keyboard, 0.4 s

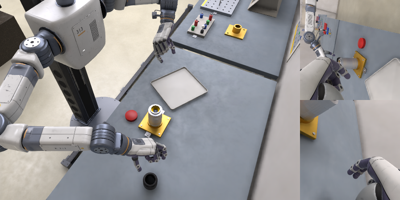R 3 755 285, 29 90 -34, 88 -10 47, 78, tips 15 0 124, 24 93 126, 7 94 126, -10 40 66, -21 39 59. L 78 670 746, 41 82 -41, 71 0 71, 44, tips 15 -6 124, 15 -87 125, 6 -44 74, -10 -41 66, -21 -39 60. Base. Camera 842, 0 80 60, 100 0 0

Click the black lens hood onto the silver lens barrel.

R> a9 r2 s28 k9 q1 L> x1
